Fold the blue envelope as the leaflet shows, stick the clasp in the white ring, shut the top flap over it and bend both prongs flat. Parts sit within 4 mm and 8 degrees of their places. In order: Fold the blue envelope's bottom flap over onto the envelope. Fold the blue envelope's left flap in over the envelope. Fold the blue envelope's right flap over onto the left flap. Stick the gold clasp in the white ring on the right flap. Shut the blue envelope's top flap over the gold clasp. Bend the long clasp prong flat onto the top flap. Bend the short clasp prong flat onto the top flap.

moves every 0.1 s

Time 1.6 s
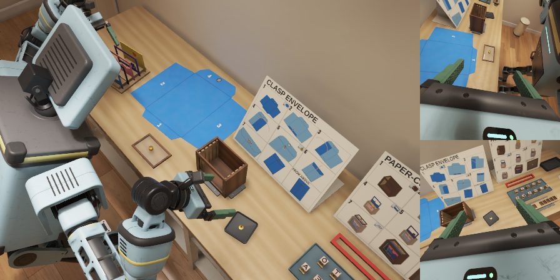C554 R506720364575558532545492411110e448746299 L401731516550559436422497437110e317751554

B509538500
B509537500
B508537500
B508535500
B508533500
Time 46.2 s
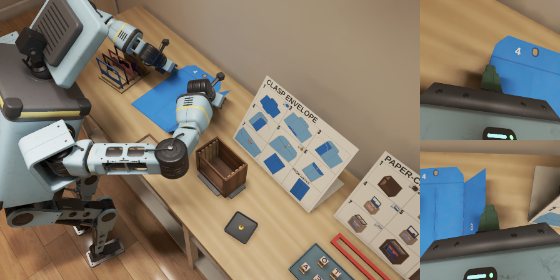C554 R505783500531584545585497447000e471736400 L459807567544582538573492432000e369736578

R482482519
R480483522501500501500
R476486525
R473489528501499502500
R471496530501499502500
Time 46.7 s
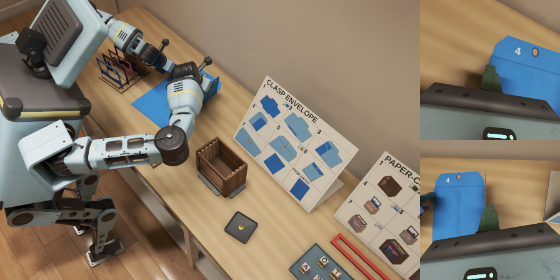C554 R492775512529584546585499448000e471732409 L459807567544582538573492432000e369736578

R470502531502500502500e497497525
R470514530502500502500
R471525528502499502500
R477537522501499503500
R485542516502500502500
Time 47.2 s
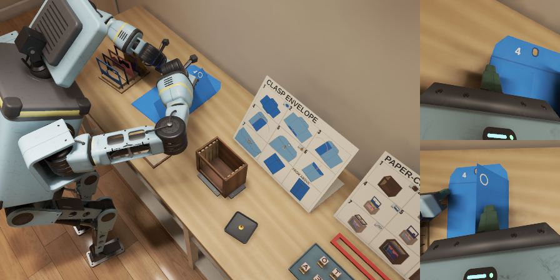C554 R478786526525583549586504448000e469736422 L459807567544582538573492432000e369736578

R499546503502500502500
R510545492e501522490
R519534485e502515485
R519521484e503507484
R516511485e502505484
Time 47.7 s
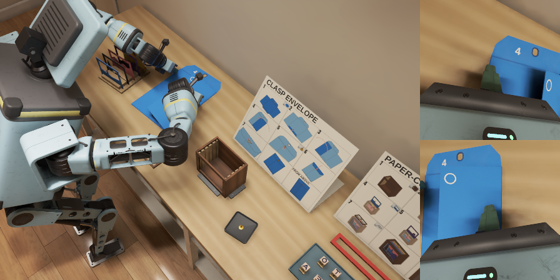C554 R483803521524583551586506449000e470745418 L459807567544582538573492432000e369736578

R511507487e502502486
R508505491
R506505494
R504505498
R502508499
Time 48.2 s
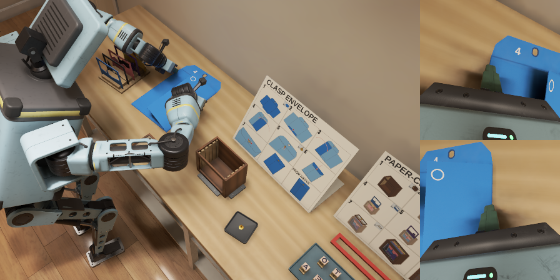C554 R486805517524583551586506449000e470746413 L459807567544582538573492432000e369736578

R501511499
R501512498
R501513498499500501500
R501514498
hold
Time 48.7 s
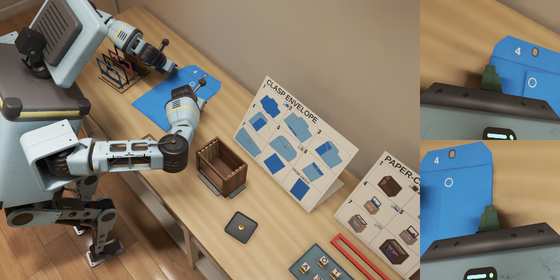C554 R486805517524581553586507449000e470747413 L459807567544581538573492432000e369736578

hold
L499511501
L499504501
L500496501499501503500
L502494501499509503500
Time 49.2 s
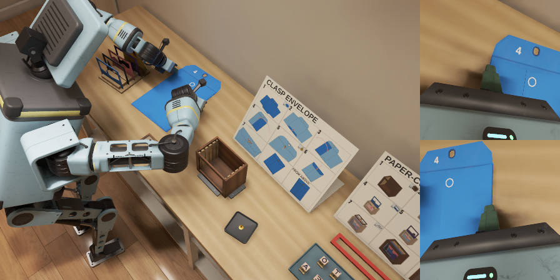C554 R486805517524582553586507449000e470747412 L459806567543583536572493431000e369736578

L506494502500519503500
L507497502500527504500e489494507
L508498501500531505500e490494506
L509498501500532505500e491497505
L508500500500532504500e493500504
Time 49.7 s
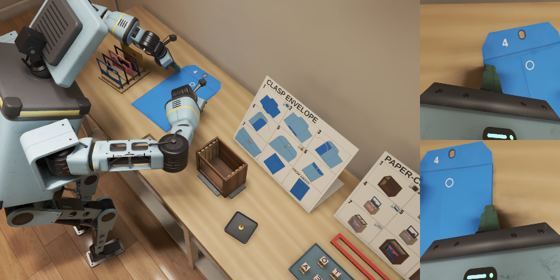C554 R486805517524582553586507449000e470747412 L462804567550586513529498404000e364733581

L507499500499531504500
L506499500500531504500
L505500500500532504500
L504502500501532505500
L504504500501530504500
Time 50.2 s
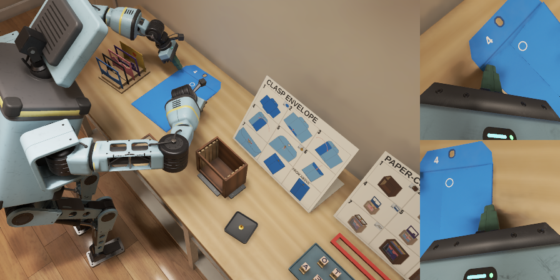C554 R486805517524582553586507449000e470747412 L464803568544589489478499402000e365737581

R501513497 L503507500501527503500
R501506497 L501509500501518501500
R501496496 L501509500501510500500
R503485489498504500500 L500509500501504500500
R504472482499508500510 L499509500
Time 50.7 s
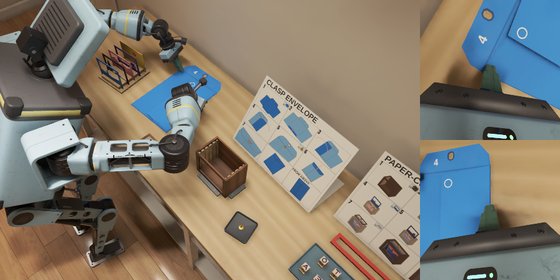C554 R487801513526583550584507446000e470745411 L465807568538590479451500413000e368742578

R505464471498512500507 L499508500
R507460463498514501500e502476472
R510461457498516501500e500475468
R512464453498517501505
R513466450498517501500
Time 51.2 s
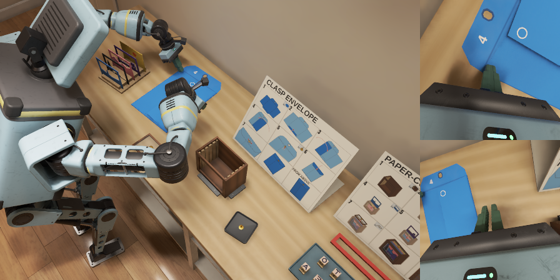C554 R490783494536584540568506427008e471734395 L465807568538590479451500413000e368743578

R513471447497517502500
R514473446498516502500
R514474446498516502504e490488462
R515477444498517501500e487489464
R515481443498517501500e486494465
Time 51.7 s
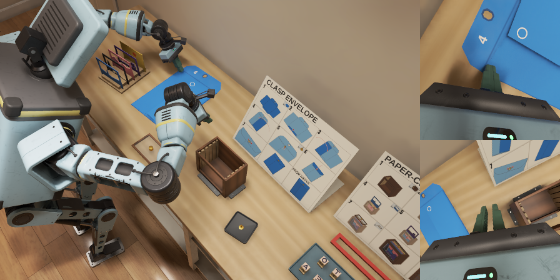C554 R498767462545586524540504408012e465728375 L465807568538590479451500413000e368743578

R516487442498517502500e485499466
R517490441498517502504e483500466
R518494440498516502500
R518498440499516502500
R518500441499516502500
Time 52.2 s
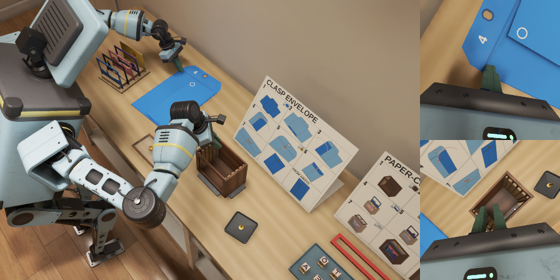C554 R507763430547588508510504401016e456729356 L465807568538590479451500413000e368743578

R518501441498517502504
R518502441498517502500
R517504442499517502500
R517511442499517502500
R517518444499517501500
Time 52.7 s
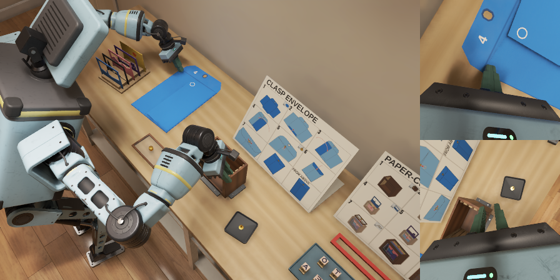C554 R515766398543590492479502402020e446733345 L465807568538590479451500413000e368743578

R516528449499517501500
R515536455499517502503
R512544464499517502500
R509548473500516501500
R505544484500513501500
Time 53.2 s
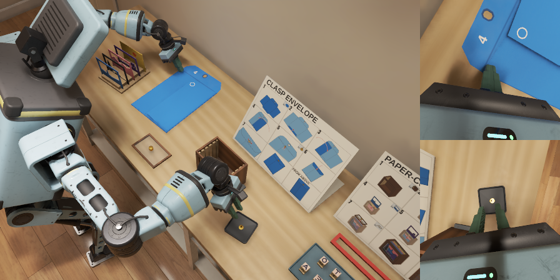C554 R522788378536591480451500413023e442737341 L465807568538590479451500413000e368743578

R502536494500510501500
R500525500500506501500
R500515501
R500507501
hold
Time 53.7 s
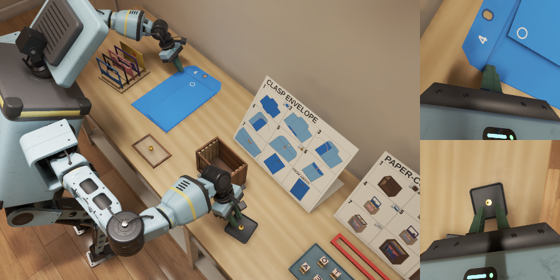C554 R522797378534591477444500417023e444738342 L465807568538590479451500413000e368743578

hold
hold
hold
R510505496500500500493 L498509500
R517510492500500500491 L498510500
R515516494
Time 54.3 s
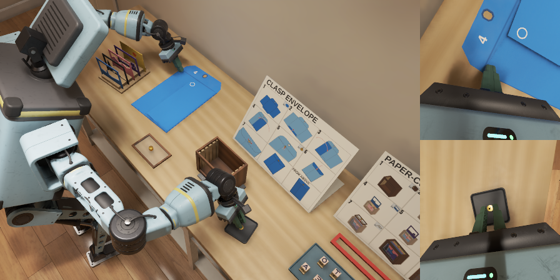C554 R526800375534591478444500417014e445739344 L465807568539590479451501413000e368743578

R508517498
R503515499
R501511500
R500506501
hold
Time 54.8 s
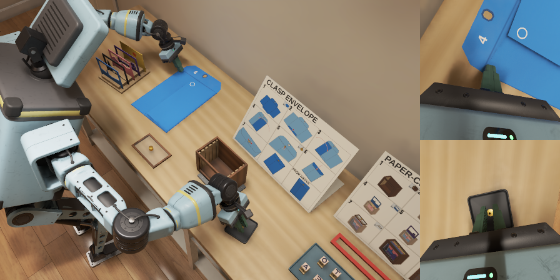C554 R527806375534591478445500417014e447740345 L465807568539590479451501413000e368743578

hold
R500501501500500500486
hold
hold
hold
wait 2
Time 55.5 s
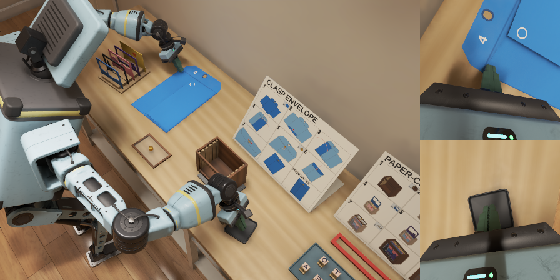C554 R527806375534591478445500417002e446740345 L465807568539590479451501413000e368743578

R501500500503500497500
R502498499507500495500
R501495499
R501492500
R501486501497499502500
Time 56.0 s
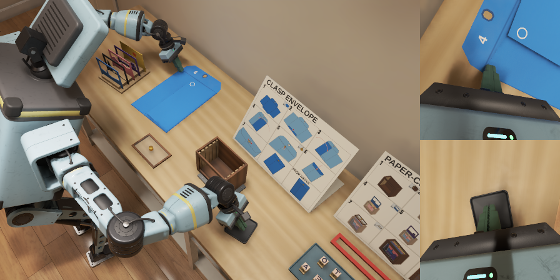C554 R527803375538591483445507417002e444739342 L465807568539590479451501413000e368743578

R500478501493498505500
R500466501494495504500
R499455502497492502500
R494450510499489500500
R489450522500488500500
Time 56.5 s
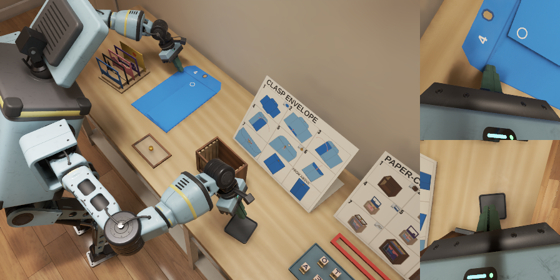C554 R526784376537591481455500411002e443737342 L465807568539590479451501413000e368743578

R484456534500488501500
R481463543500488501500
R480472549500488500500
R480479553500488500500e514492514 Le502503499
R481486556500487501500
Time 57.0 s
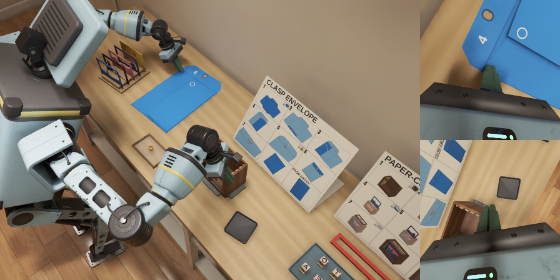C554 R515765402541591491478500402002e447734346 L465807568539590479451501413000e368743578

R482491558500487501500
R483498559500488501500
R483500559500488500500
R483501560500488500500e521495531
R484501560501488500500e521494534
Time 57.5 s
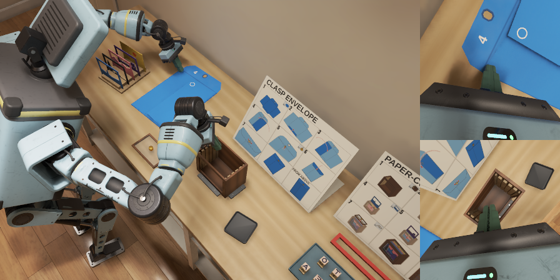C554 R505763433541591500501499400002e459731360 L465807568539590479451501413000e368743578

R484503559501488500500e519494536
R483506558500488501500
R484508559500488500500
R484511559500488500500
R484514558500488500500
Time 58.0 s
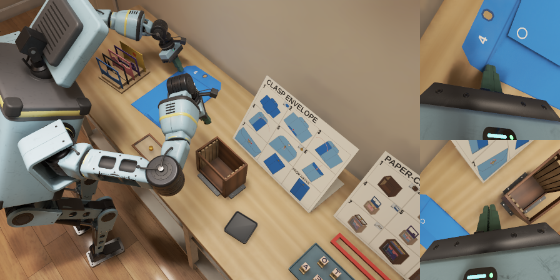C554 R497767461540591508521499402002e468730382 L465807568539590479451501413000e368743578

R484516557501488500500e509503544
R484519556501488500500e506502542
R484520556501488500500
R484520556500488500500
R484522555500488500500
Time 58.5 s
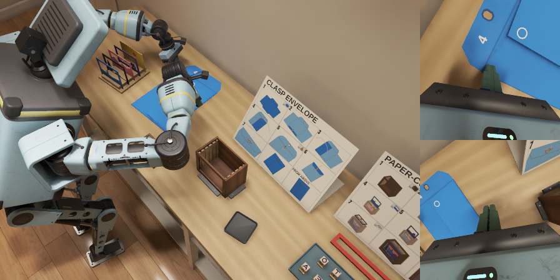C554 R487777494537591517544499410002e471733406 L465807568539590479451501413000e368743578

R484521556500488500500
R484521556501488500500
R485520556501488500500
R485521555500487500500e487508545
R485521555500488500500
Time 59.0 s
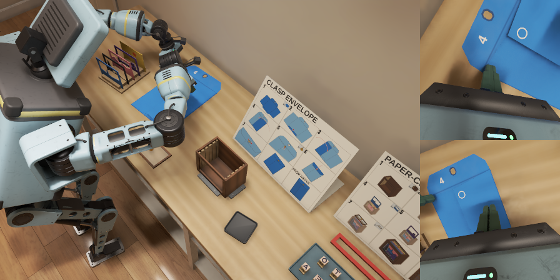C554 R480787521532592524561499421002e467738431 L465807568539590479451501413000e368743578

R486521554501490500500
R489519547501491500500
R492517538501492499500
R496513524501495499500
R499511512500497500500
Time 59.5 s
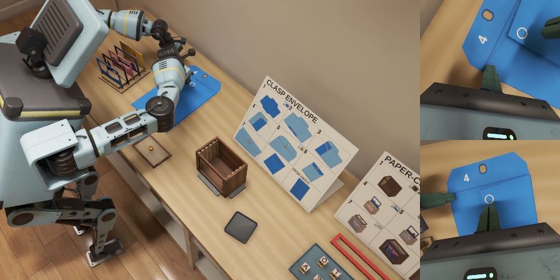C554 R474796543528591529573499431002e457744450 L465807568539590479451501413000e368743579

R501506504
hold
hold
hold
R504504503
R507508507
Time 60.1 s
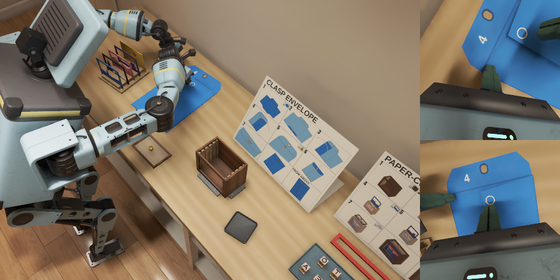C554 R474798544528591529573500432002e456745452 L465807568539590479451501413000e368743579

R508510508
R508509508
R508508508
R507508507
R504505505
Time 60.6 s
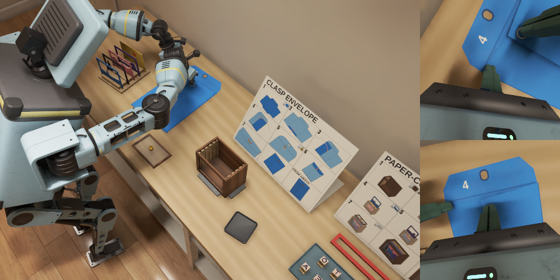C554 R478803548528592529573500432002e452747456 L465807568539590479451501413000e368743579

hold
hold
hold
R502502503
R503502505
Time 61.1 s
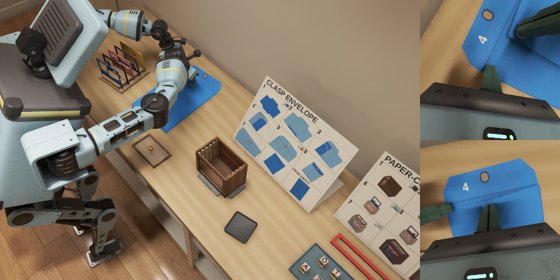C554 R479803549528591529573500432002e451747457 L465807568539590479451501413000e368743579

R502503504
R501504502
R501504501
R501504500
R500504500
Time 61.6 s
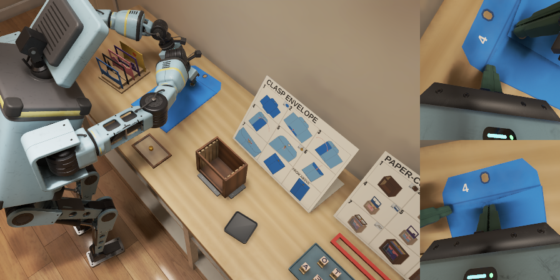C554 R479805550528591529573499432002e450748459 L465807568539590479451501413000e368743579

R500504501
R501504501
R501504500
R500504500
R500505500
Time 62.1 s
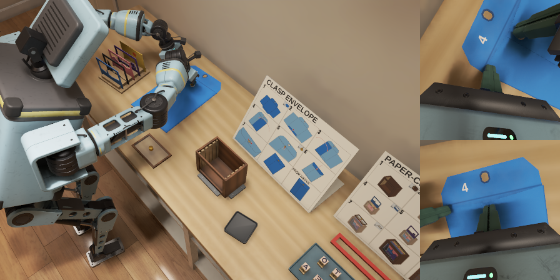C554 R479806550528591530573500432002e450749458 L465807568539590479451501413000e368743579

hold
hold
hold
R501501501500500500500
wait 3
R501501500500500500511
hold
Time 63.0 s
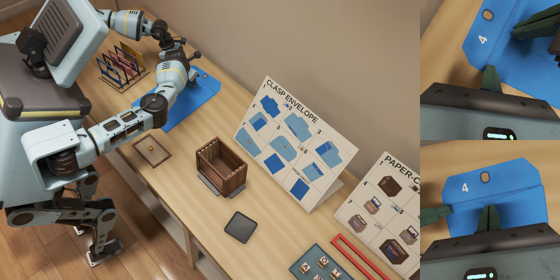C554 R479806550528591530573500432002e450749458 L465807568539590479451501413000e368743579

hold
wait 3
R500501501
hold
hold
R500501500
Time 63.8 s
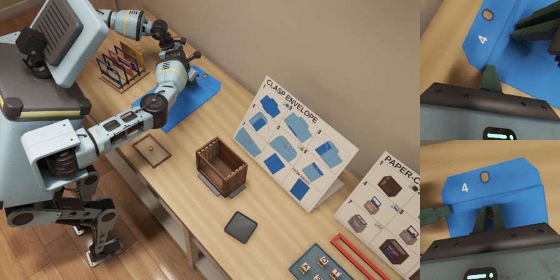C554 R479806550528591530573500432013e450749458 L465807568539590479451501413000e368743579

R500500500499500501506
R501497500
R500492500500500500507
R498488498
R496487495
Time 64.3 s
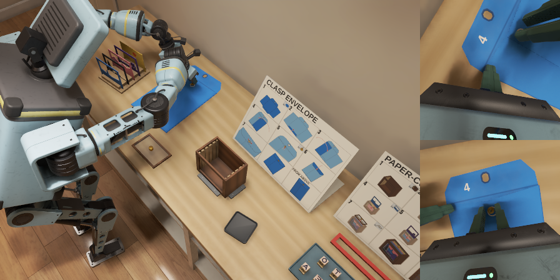C554 R478802549528591530573499432022e451747457 L465807568539590479451501413000e368743579

R492488491
R491489490
R493494492
R496499496
hold
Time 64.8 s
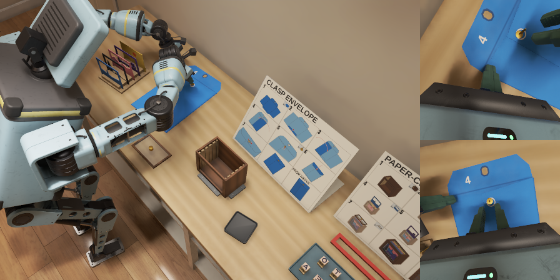C554 R474798545528591530573500432022e456745452 L465807568539590479451501413000e368743579

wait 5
R500501501
hold
hold
R507504506500500500496 L499511500
R512507512500500500493
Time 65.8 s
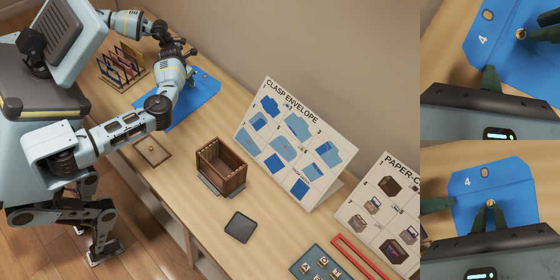C554 R476799547528591530573499432015e455745453 L465807568539590479451501413000e368743578

R511511513
R508513510
R505514505
R502514502
R502512500
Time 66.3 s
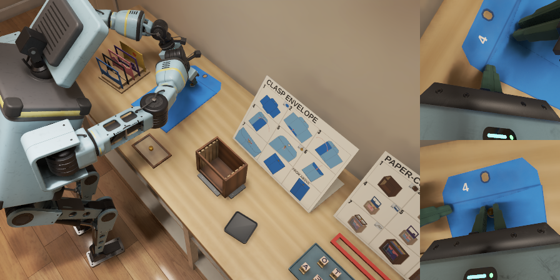C554 R479805550528591530573500432015e450748458 L465807568538590479451500413000e368743578

R501509500
R501505501
hold
hold
R501505500499500500485
hold
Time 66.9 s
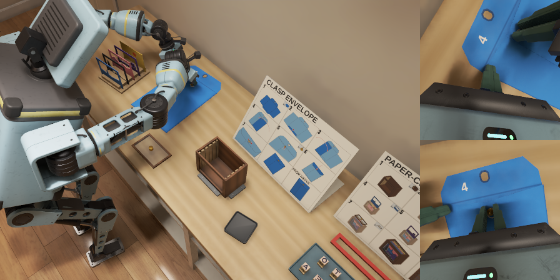C554 R479806550528591530573499432008e450749458 L465807568539590479451501413000e368743578

hold
hold
hold
hold
R501503500503500504500
R501501500506500507500
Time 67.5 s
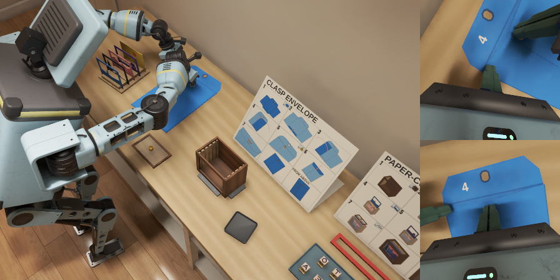C554 R479806550525591533573504432002e451749457 L465807568539590479451501413000e368743578

R501498500504500506500
R501496500
R500494501498500498500
R500495500497500496500
R500498499496500496500
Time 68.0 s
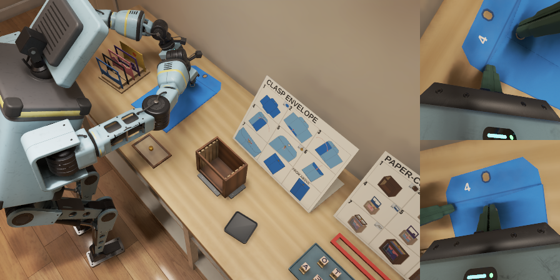C554 R479803549525591532573504432002e452748456 L465807568538590479451500413000e368743578

R502502497496500496500
hold
hold
hold
R501503501
R500505501
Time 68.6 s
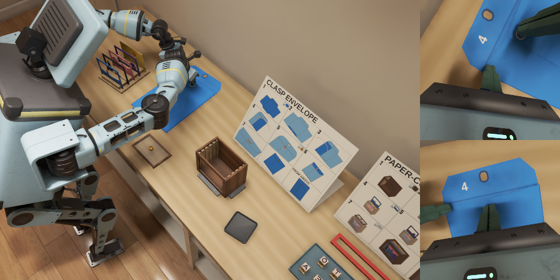C554 R479804549528591530574500432002e452748457 L465807568538590479451500413000e368743578

R500505500
R501505500
R502504501
R501504501
R500503501
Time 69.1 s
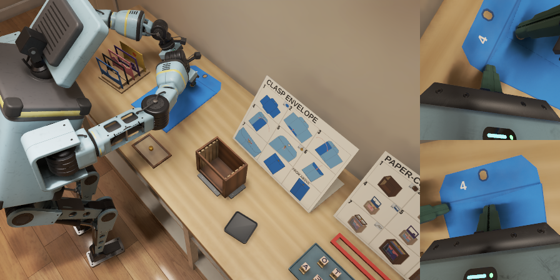C554 R479806549528591530574500432002e451749457 L465807568538590479451500413000e368743578

R500503500
R500504500
R501505500
hold
hold
R501506500
hold
hold
R501501501500500500500
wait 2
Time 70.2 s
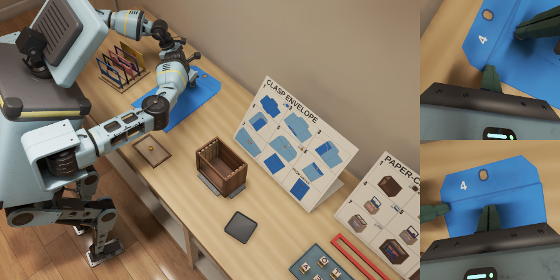C554 R479806549528591530574500432002e452749456 L465807568538590479451500413000e368743578

hold
R501501501500500500511
hold
hold
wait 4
R500502500499500501500
